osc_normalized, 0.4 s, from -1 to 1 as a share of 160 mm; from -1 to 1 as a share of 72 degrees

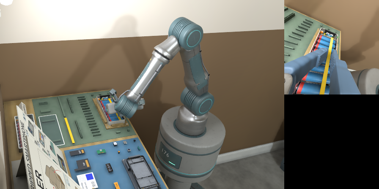R 339 -248 46, -41 -70 -59, -90 41 15, 12. Base. Camera 1198 658 958, -63 -55 -55, -71 69 13

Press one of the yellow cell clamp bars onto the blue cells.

[0.010, -0.016, 0.063, 0.072, -0.072, 0.010, 0.73, 0.000, 0.000, 0.000]
